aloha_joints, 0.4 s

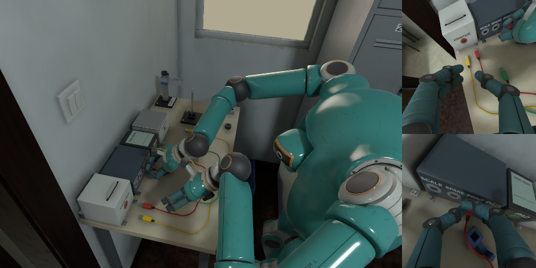R joints 82 19 -77 83 29 -81 152, 587 42 53, 72 -5 -69, 27 -90 35, 0, tips 0 -12 145, 12 -6 141, -12 14 148. L joints 51 59 -43 137 -144 96 -40, 453 195 125, 67 2 -74, -29 -91 -28, 20, tips 0 19 146, 12 -18 147, -12 -18 147. Torso joints 484. Base. Camera 300 606 745, 15 -74 -65, -97 -23 4
[0.897, 1.024, -0.745, 2.398, -2.518, 1.674, -0.706, 0.16, 0.000, 0.019, 0.146, 0.012, -0.018, 0.147, -0.012, -0.018, 0.147, 1.430, 0.331, -1.347, 1.444, 0.504, -1.414, 2.652, 0.00, 0.000, -0.012, 0.145, 0.012, -0.006, 0.141, -0.012, 0.014, 0.148, 0.484, 0.000, 0.000, 0.000]

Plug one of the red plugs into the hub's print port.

[0.897, 1.024, -0.745, 2.397, -2.518, 1.674, -0.706, 0.16, 0.000, 0.019, 0.146, 0.012, -0.018, 0.146, -0.012, -0.018, 0.146, 1.432, 0.335, -1.343, 1.452, 0.507, -1.420, 2.650, 0.13, 0.000, -0.018, 0.145, 0.012, 0.013, 0.144, -0.012, 0.020, 0.147, 0.484, 0.000, 0.000, 0.000]
